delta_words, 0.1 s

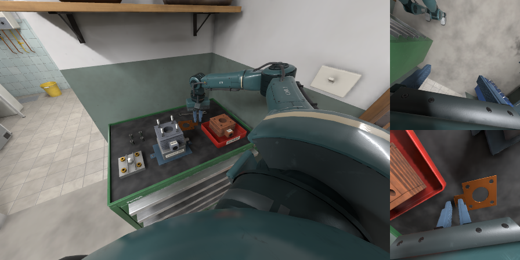R 15 430 567, 0 100 0, -98 0 -19, 16. L -521 189 -157, 0 100 0, -70 0 -72, 110. Base. Head -46 42. Camera 463, 0 67 75, 100 0 0

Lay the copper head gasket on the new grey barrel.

R down 13 tipaway 0 L right 0 B500500500 E500500
